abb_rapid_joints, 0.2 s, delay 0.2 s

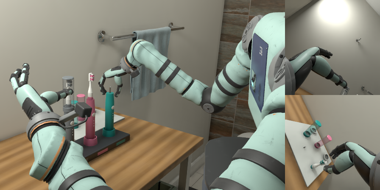R joints 20 32 17 103 52 -96 26, 516 -441 108, 11 -15 -98, 99 -5 12, 33, tips 13 17 104, 18 62 105, 3 62 105. L joints 32 46 -34 104 23 21 97, 508 91 293, 4 -98 17, -89 -11 -44, 81, tips 13 10 103, 18 -89 104, 3 -89 105. Torso joints 291. Camera 212 715 482, 15 -94 -30, -98 -17 5
T_ROB_R: MoveAbsJ [20.0,31.7,16.6,102.6,52.4,-95.9,25.6], vmax, fine, tool0;
T_ROB_R: g_MoveTo 32.8;
T_ROB_R: Set_thumb [12.8,16.5,104.3];
T_ROB_R: Set_index [18.0,61.8,105.4];
T_ROB_R: Set_middle [3.5,62.1,105.1];
T_ROB_L: MoveAbsJ [31.9,46.4,-34.1,104.1,23.0,20.6,97.3], vmax, fine, tool0;
T_ROB_L: g_MoveTo 80.6;
T_ROB_L: Set_thumb [12.7,10.2,103.3];
T_ROB_L: Set_index [17.8,-89.0,104.3];
T_ROB_L: Set_middle [3.4,-89.4,105.3];
Set_torso [291.0];

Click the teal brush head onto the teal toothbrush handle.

T_ROB_R: MoveAbsJ [19.4,31.5,16.3,101.9,51.5,-94.1,24.7], vmax, fine, tool0;
T_ROB_R: g_MoveTo 33.2;
T_ROB_R: Set_thumb [12.9,16.4,104.3];
T_ROB_R: Set_index [17.2,62.4,105.4];
T_ROB_R: Set_middle [3.4,62.7,105.1];
